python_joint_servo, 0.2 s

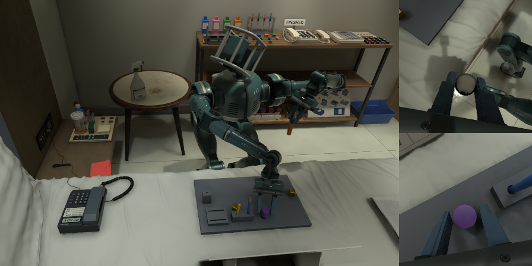R joints 103 12 -113 53 87 -70 -110, 687 -151 631, 42 -20 -89, -44 -90 0, 40. L joints 119 56 -83 114 125 -83 -12, 368 133 811, 9 -45 -89, -98 -20 1, 27. Torso joints 14. Base. Camera 1321 -668 1547, -76 27 -59, 31 95 4
right.servo_j([1.799, 0.203, -1.980, 0.925, 1.515, -1.229, -1.922])
right.gripper.move(0.040)
left.servo_j([2.075, 0.969, -1.452, 1.997, 2.189, -1.450, -0.214])
left.gripper.move(0.027)
torso.move(0.014)
base.move(0.000, 0.000, 0.000)

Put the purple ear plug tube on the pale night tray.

right.gripper.move(0.037)
left.gripper.move(0.024)
